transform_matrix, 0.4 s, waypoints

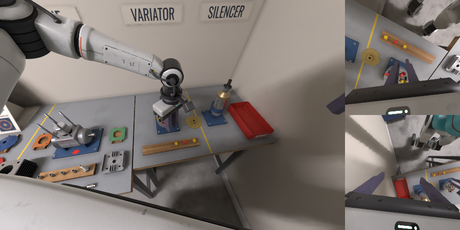R 372 -347 1173, 0 0 -100, 0 100 0, 128. L 435 79 912, 1 1 -100, -83 56 0, 23. Base. Head 11 49. Camera 146 15 1336, 64 13 -76, 20 -98 0
right matrix: -1.000 0.000 0.000 0.372 0.000 1.000 0.000 -0.347 0.000 0.000 -1.000 1.173; gripper: 0.128
left matrix: -0.557 -0.831 0.007 0.435 -0.831 0.557 0.007 0.079 -0.010 -0.002 -1.000 0.912; gripper: 0.023
base: 0.000 0.000 0.000
head: 0.199 0.861

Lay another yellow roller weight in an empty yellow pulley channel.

right matrix: -1.000 0.000 0.000 0.371 0.000 1.000 0.000 -0.347 0.000 0.000 -1.000 1.173
left matrix: -0.925 -0.381 0.005 0.403 -0.381 0.925 0.005 0.052 -0.006 0.003 -1.000 0.879
head: 0.197 0.860
